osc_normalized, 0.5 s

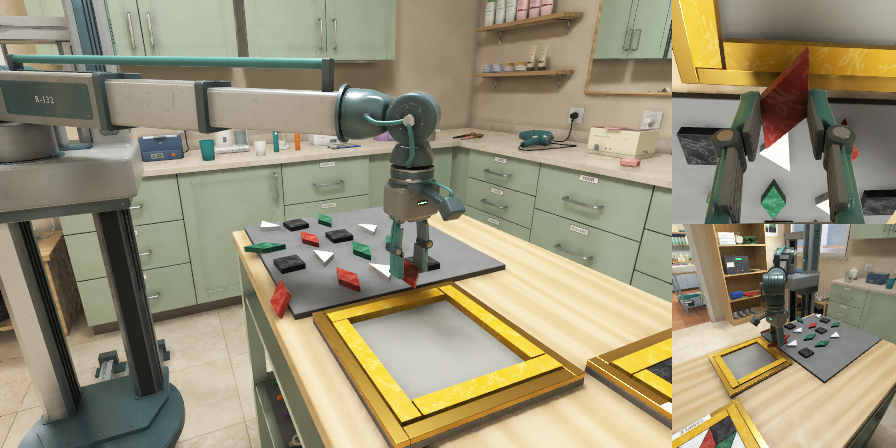R 595 632 70, -1 0 -100, 9 -100 0, 33. Base. Camera 1094 316 346, -88 34 -33, 37 93 -3

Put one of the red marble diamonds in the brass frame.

[0.333, -0.067, -0.107, 0.007, -0.001, -0.078, 0.50, 0.000, 0.000, 0.000]
